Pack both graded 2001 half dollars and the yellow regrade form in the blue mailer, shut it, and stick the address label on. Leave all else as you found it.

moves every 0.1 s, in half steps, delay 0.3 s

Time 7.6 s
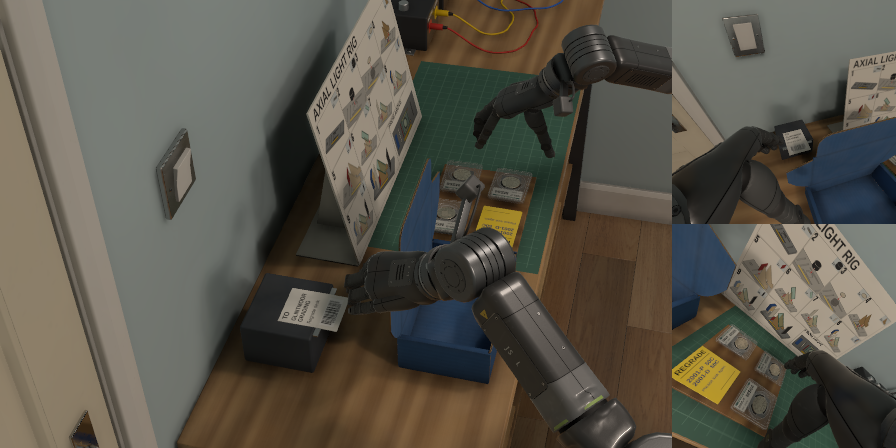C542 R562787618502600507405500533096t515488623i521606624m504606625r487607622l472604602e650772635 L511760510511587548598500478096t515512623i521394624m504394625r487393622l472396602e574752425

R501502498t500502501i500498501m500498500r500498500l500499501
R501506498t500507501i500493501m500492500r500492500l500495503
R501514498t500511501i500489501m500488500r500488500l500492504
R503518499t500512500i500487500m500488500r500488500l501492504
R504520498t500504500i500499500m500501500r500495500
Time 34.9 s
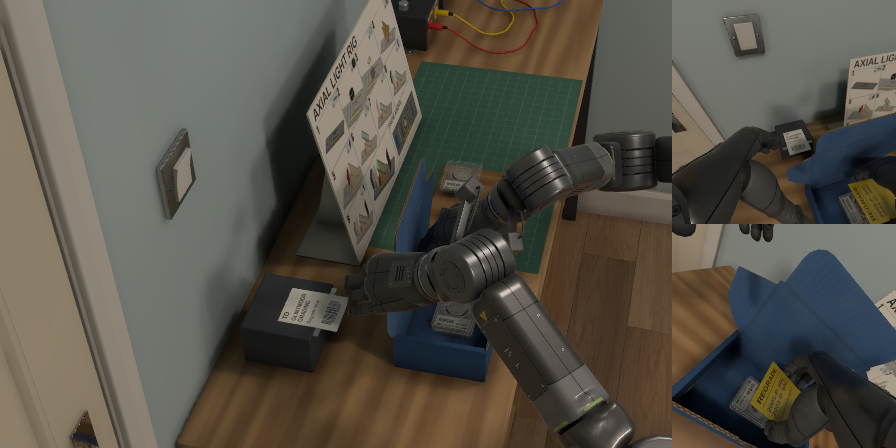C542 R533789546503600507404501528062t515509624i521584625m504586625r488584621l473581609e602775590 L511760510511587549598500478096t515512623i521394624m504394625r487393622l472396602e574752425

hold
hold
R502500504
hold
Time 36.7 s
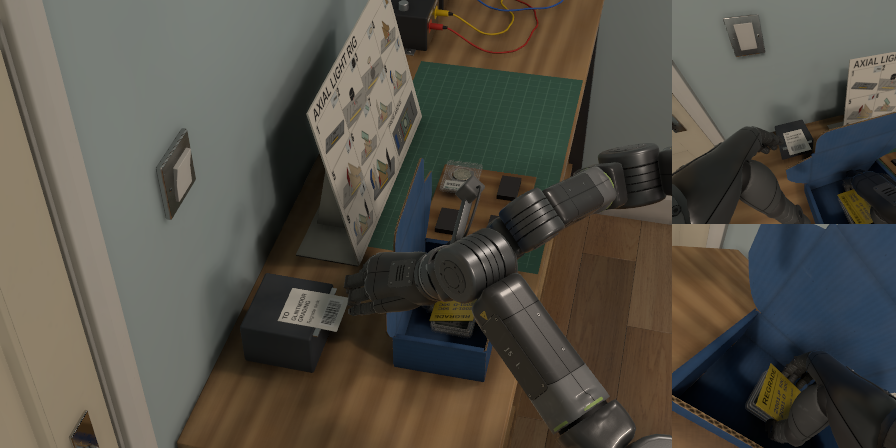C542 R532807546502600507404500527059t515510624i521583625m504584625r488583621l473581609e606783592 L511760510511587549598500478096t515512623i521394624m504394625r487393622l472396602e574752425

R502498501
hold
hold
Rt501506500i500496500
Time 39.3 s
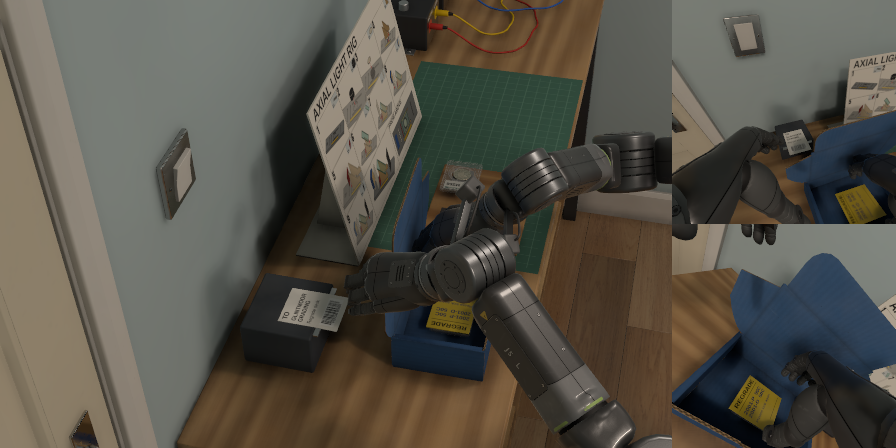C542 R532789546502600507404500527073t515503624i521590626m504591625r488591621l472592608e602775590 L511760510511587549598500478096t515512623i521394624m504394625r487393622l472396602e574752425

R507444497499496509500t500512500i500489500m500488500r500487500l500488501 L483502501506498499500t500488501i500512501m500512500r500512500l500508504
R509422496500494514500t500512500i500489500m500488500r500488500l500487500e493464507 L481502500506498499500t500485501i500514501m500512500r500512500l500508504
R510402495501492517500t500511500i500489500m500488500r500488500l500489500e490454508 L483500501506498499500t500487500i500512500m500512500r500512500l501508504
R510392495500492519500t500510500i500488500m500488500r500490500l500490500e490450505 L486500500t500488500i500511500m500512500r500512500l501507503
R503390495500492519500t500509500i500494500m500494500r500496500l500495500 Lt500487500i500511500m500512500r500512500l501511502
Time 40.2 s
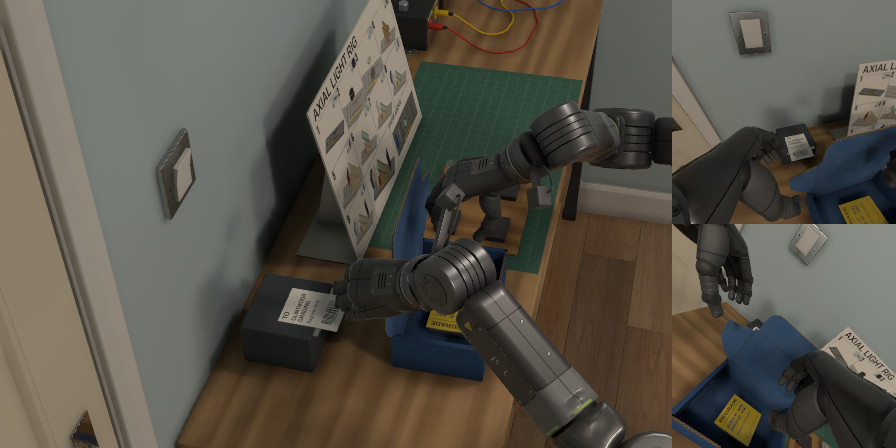C542 R532761544484598507403483519032t515524624i521570626m504570626r488570621l472571609e599760592 L505761510511584553598500480053t515487624i521419626m504418625r488418622l473414610e574754427

R441464515499494516500t500501500i500499500m500499500 Lt500495499i500505499m500503499
R449482513500496512500i500501500 Lt500499500i500501500m500501500r500501500
R466490509501496510500t500498500m500501500 Li500499500
R483496504m500501500
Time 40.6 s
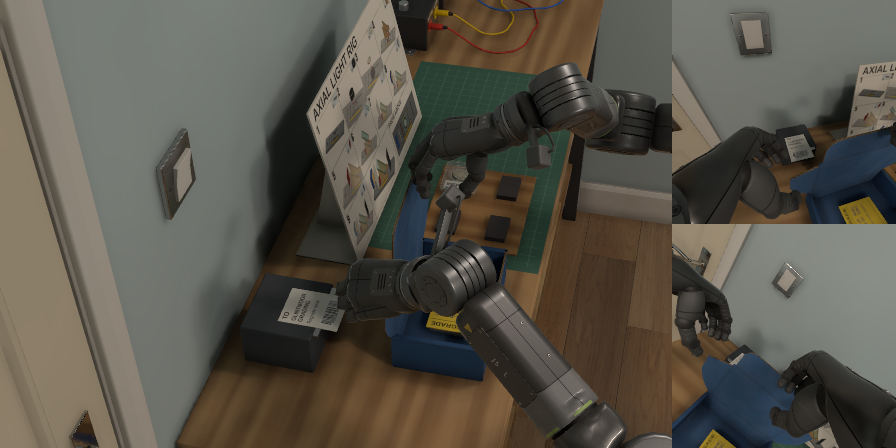C542 R522747546472596505405471514024t515528624i521565625m504566625r488568621l472570609e598754590 L505761510511584554598500480045t515484624i521424626m504424625r488422622l473420610e574754427

R496498502
hold
hold
hold
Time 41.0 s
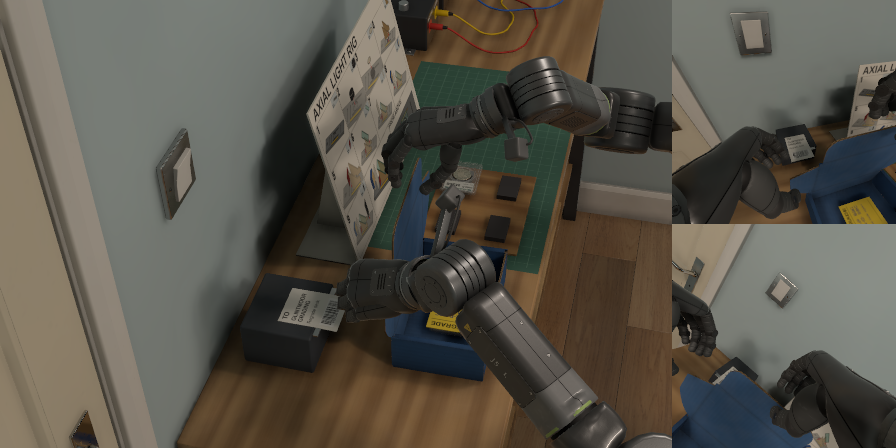C542 R515745547466594505407466512026t515526624i521567625m504567625r488568621l472570609e597754590 L505761510511584553598500480044t515483624i521424625m504424625r488423622l473421610e574754427

hold
L502498504
hold
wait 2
R499508502t500502500i500499500m500497500r500498500l500497500
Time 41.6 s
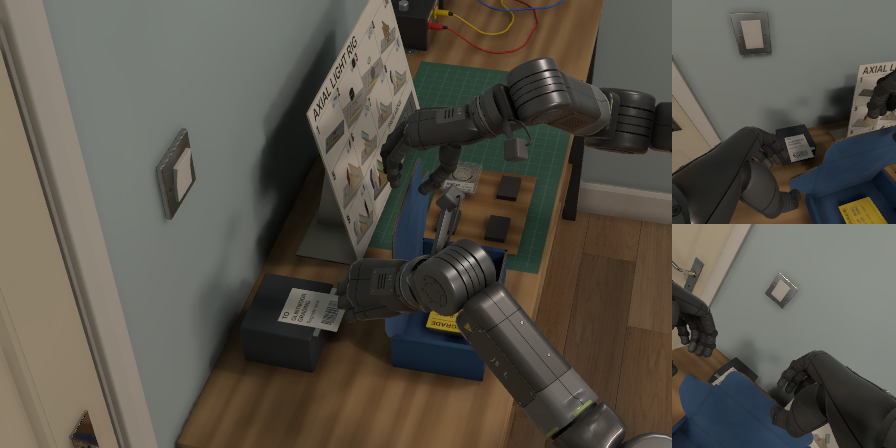C542 R515745547466594505407466512027t515526624i521567625m504567625r488568621l472570609e597754590 L505761510511584553598500480044t515483624i521424625m504424625r488423622l473421610e574754427

R497520501t500504500i500496500m500495500r500496500l500495500
R497534501m500495500l500495500
R499538502499498502500t500504500i500496500m500495500r500496500l500494500e507522512
R501534503t500503500i500496500m500495500r500496500l500494500
R502522504t500503500i500496500m500495500r500496500l500494500
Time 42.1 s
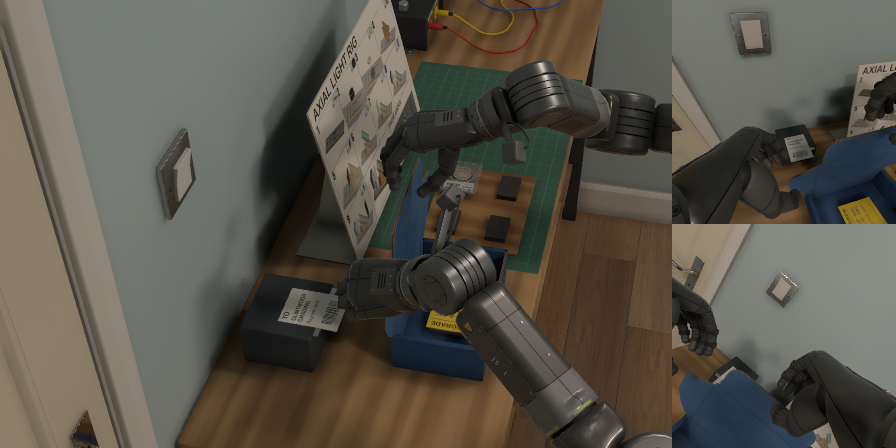C542 R515748547466594505407466512021t515529624i521565625m504564625r488565621l472566609e598757590 L505761510511584553598500480044t515483624i521424625m504424625r488423622l473421610e574754427

R503510499t500503500i500496500m500495500r500496500l501494500
Rt500503500i500496500m500495500r500496500l501494500
Rt500504500i500496500m500495500r500496500l500495500
Ri500496500m500495500r500496500l500497500
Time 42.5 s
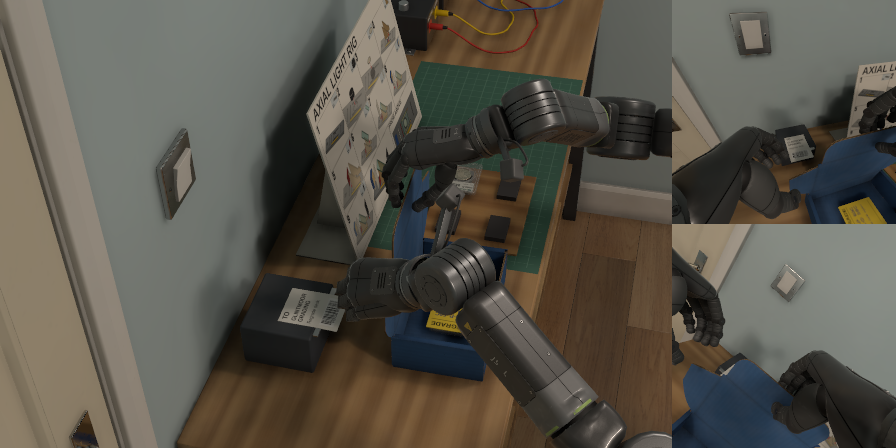C542 R514754547466594504407465511012t515532624i521560625m504558625r488560621l472559609e599760592 L505761511511584553598500480044t515483624i521424625m504424625r488423622l473421610e574754427

R503498502t499504500i500496500r500496500
R504500500500500504500t499504500i500496500r500496500
R506504502502500511500t499500500i500498500r500495500l500499500
R509508501505500518500t501506498i500497499m500497499r500494500l500496500
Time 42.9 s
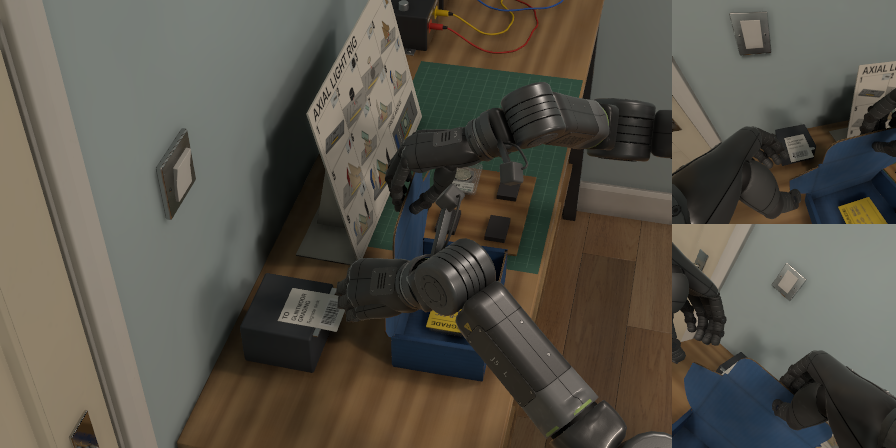C542 R514755547466594504407466511003t516536624i521555625m504552626r488555621l472553609e599760592 L505761510511584553598500480044t515483624i521424625m504424625r488423622l473421610e574754427

R509508501506500525500t502512495i499494497m501495497
R512508500506500532500t502516494i499492496m501495497r500497499
R512510500507500538500r501497499l502498499
R513510499509500539500
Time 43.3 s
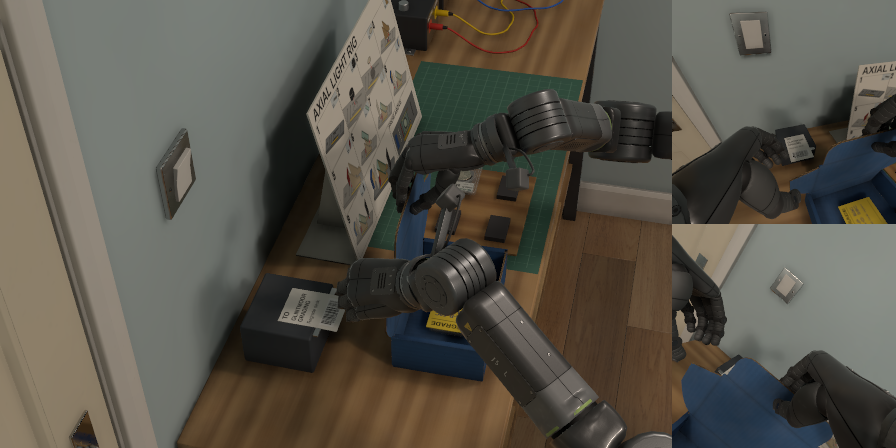C542 R515755547458590506410457510000t515538624i521554625m504551626r487550622l472552610e601764595 L505761510511584553598500480044t515483624i521424625m504424625r488423622l473421610e574754427

R513512499509500539500
R513514499509502539500
R513516499509502539500e524542515
R513518499510502537500
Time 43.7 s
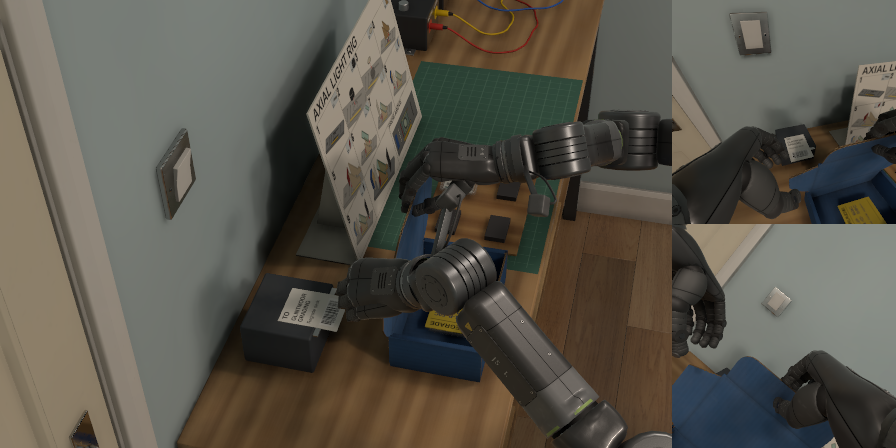C542 R517756547437577510424436507000t516538624i521554625m505551625r488549622l472552610e606773599 L505761510511584553598500480044t515483624i521424625m504424625r488423622l473421610e574754427

R513520499510506537500
R513522499509508539500
R511526498506510539500
R511524498503508540500
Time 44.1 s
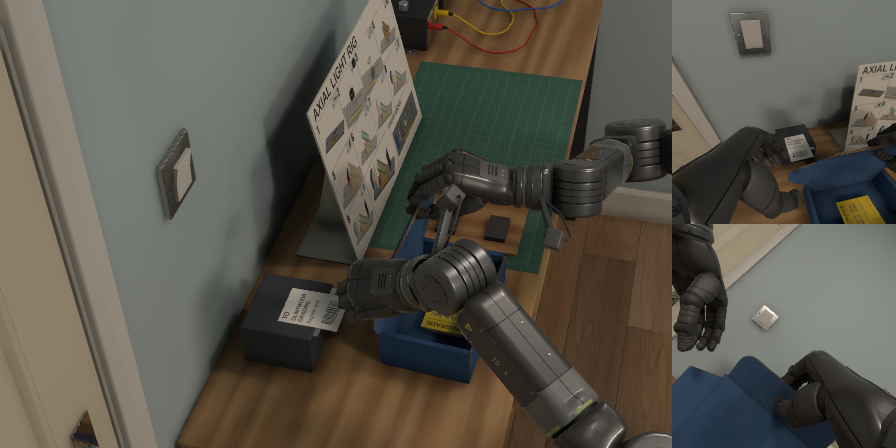C542 R519757546419557516442418503000t516539623i521555625m505551625r488549622l473551610e610781601 L505761510511584553598500480044t515483624i521424625m504424625r488423622l473421610e574754427

R510528499503508540500t501512495i500490496r500496498l500498499e522544488 L502496501
R509530501501506539500e519536489
R506534502500504538500e516534486
R506532499500502538500e512532484
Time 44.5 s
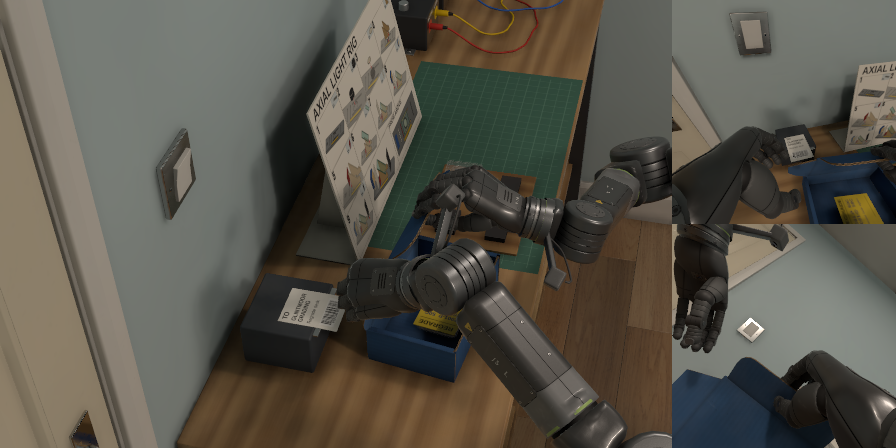C542 R521760545408533523467406502000t516540623i521555625m505552625r488550622l473552610e614790599 L505761510511584553598500480044t515483624i521424625m504424625r488423622l473421610e574754427

R503530499503502533500
R502526501502500527500
R498524503501500517500
R497520505500500512500t501511496i499492497r502494497l502496499
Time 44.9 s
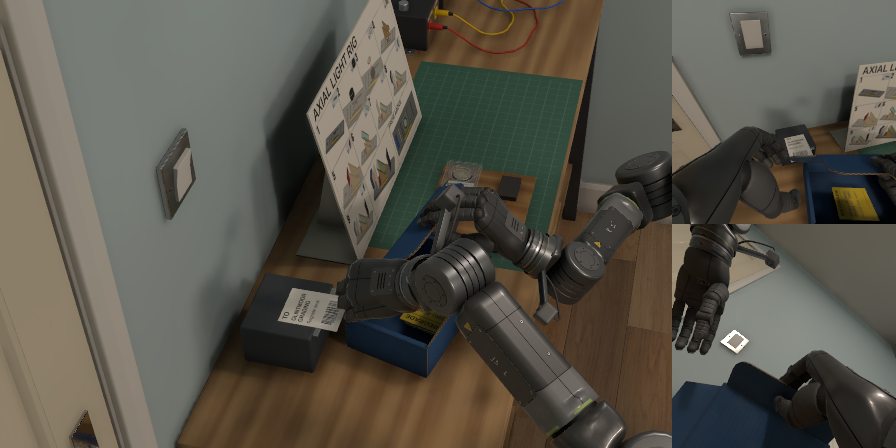C542 R522764545404508526492400500000t516540623i522554625m505551625r487550622l472552610e617796597 L505761510511584553598500480044t515483624i521424625m504424625r488423622l473421610e574754427

R495514504
R495512504
hold
hold
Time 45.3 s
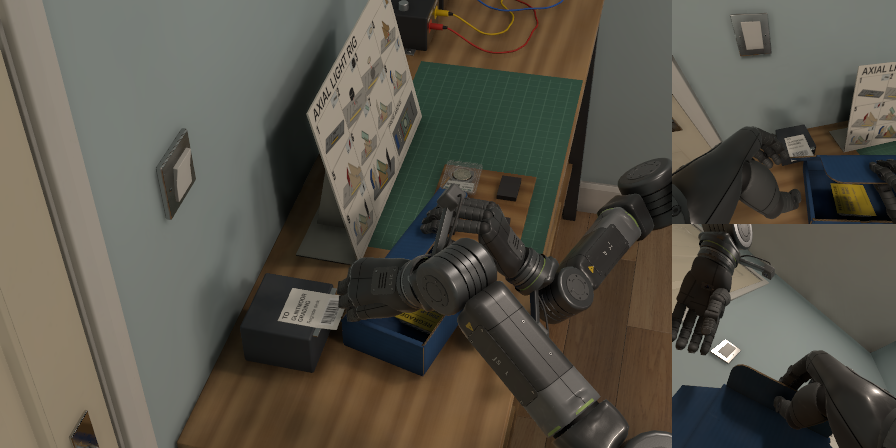C542 R522766545403496526504400498000t515540623i522553625m505552626r487551623l472553610e617797596 L505761510511584553598500480044t515483624i521424625m504424625r488423622l473421610e574754428

hold
L503498499
R498508496t502511497i499494498r501492496 L504498493500498500500 B501500498
R501508487497496498500 L509498482500496500500 B503501493
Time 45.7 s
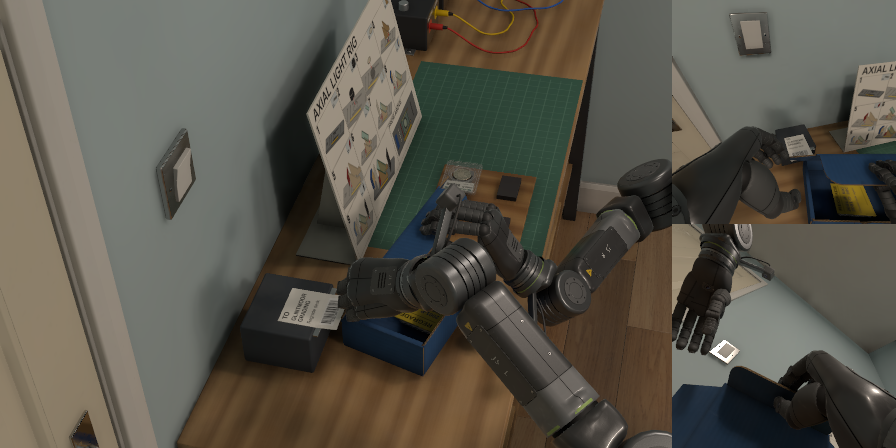C542 R522767545404496526504400498000t515539623i522553625m505552626r488551623l472552610e617797595 L505761510511584553598500480044t515483624i521424625m504424625r488423622l473421610e574754428

R502508475498494499500 L512498470500494500500 B506502487
R502506468498492499500 L515500462500494500500 B508502483
R502506463498492499500 L515500458500494500500 B509502482
R504508464498492499500 L517498459500494500500 B508502482
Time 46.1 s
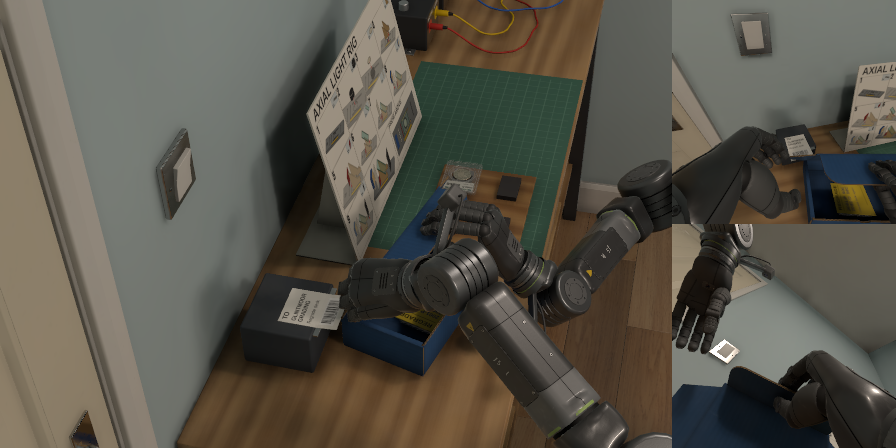C542 R522767545403496526503400498000t515539623i521553625m505552625r487551623l472552610e617798595 L506761510511584554598500480044t515483624i521424625m504424625r488423622l473421610e572754426

R504508467498492499500 L516496463500494500500 B507502483
R503506473 L514498471500494500500 B506502486
R502506485497496501500e494498491 L509498482 B504501492
hold
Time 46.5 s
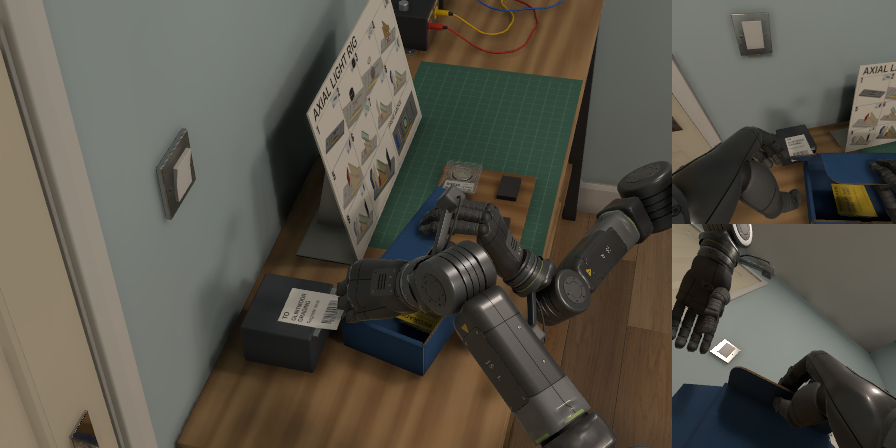C542 R522767545403496526503400498000t515539624i521553625m505552626r487551623l472552610e617798595 L505761510511584554598501480044t515483624i521424625m504424625r488423622l473421610e568756423

Rt503512496i499495498r502491495
hold
hold
hold
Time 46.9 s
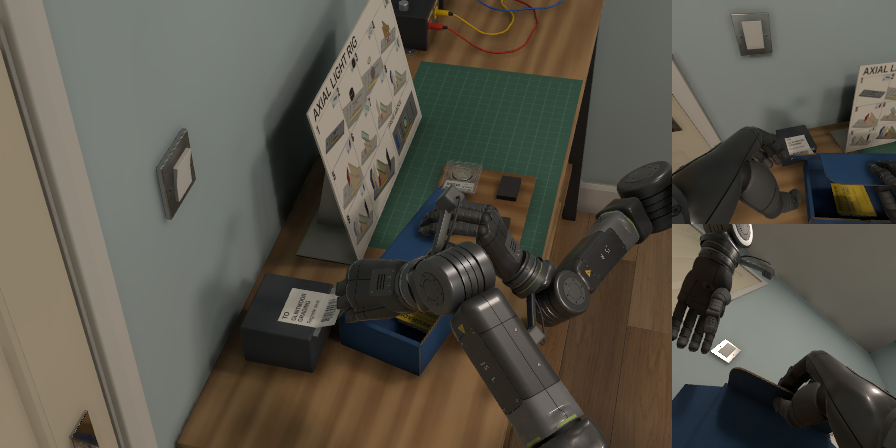C542 R521767545403496526504400498000t515539624i521552625m505552625r487551622l473551610e617798595 L505761510511584554598500480044t515483624i521424625m504424625r488423622l473421610e566756422

hold
R502500501502504504500t501508498i500497499m500497499r501496498l500498499 L494500506500504500500
R502504501504506509500t500501500i500499500m500499500r500499500l500499500 L484502511500510500500
R500512500505512518500t500499500i500501500m500501500r500501500l500501500 L468504520500518500500
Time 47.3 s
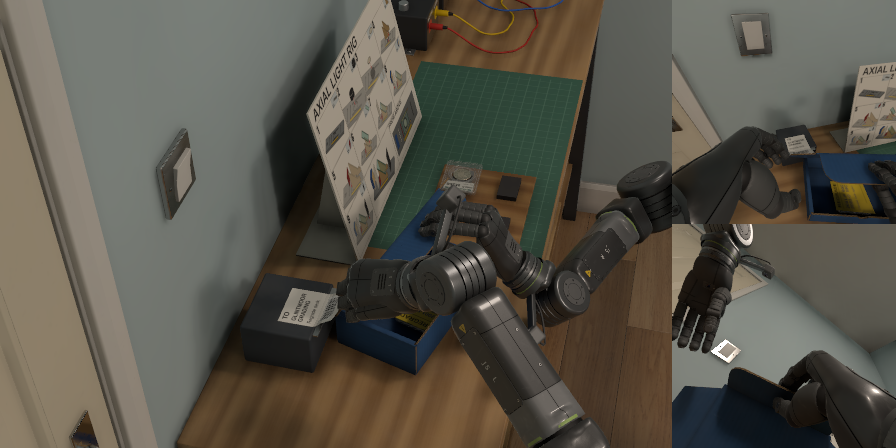C542 R522767545403496525504400498000t516538624i521552625m505551625r487550622l473551610e617798595 L505761510511584554598500480044t515483624i521424625m504424625r488423622l473421610e567756422

R497518501507516523500t500498500i500501500m500502500r500501500l501501500 L456506529500524500500
R497522501509520527500i500502499m500502499r500502499l501502500 L448510533500526500500
R497524501509522530500t500497500i500502500m500502500r500502499l500501499 L449510532499526502500
R498522499511522531500t500493500i500508500m500510500r500510499l500508499 L462506526499522502500
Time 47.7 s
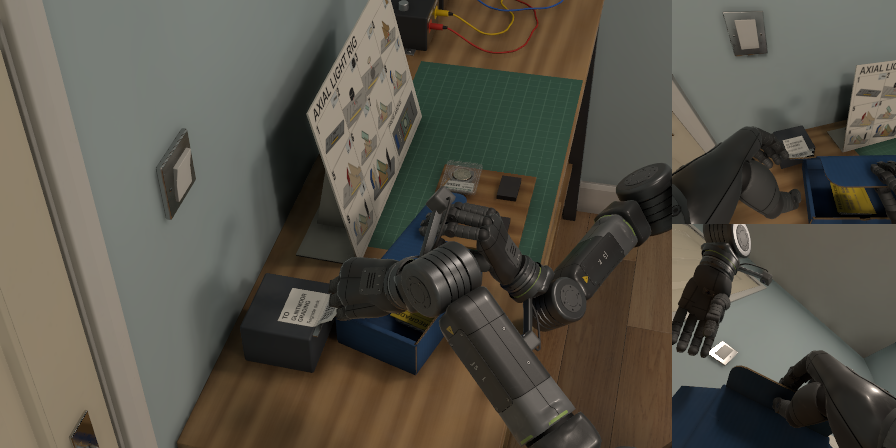C542 R522768544406487531511401494002t516537624i521554625m504553626r487552623l472554610e615799591 L501762512516584553596500471044t515483624i521424625m504424625r488423622l473421610e564756429

R502498501500500500500t500486500i500513501m500515500r501513500l499519499 L506500494500496500500
Rt499483500i500517500m500513499r501515500l501524498
Ri500514500m500514500r500515500l500521497 L517496485500490500500
Rt500494500i500509500l502513497
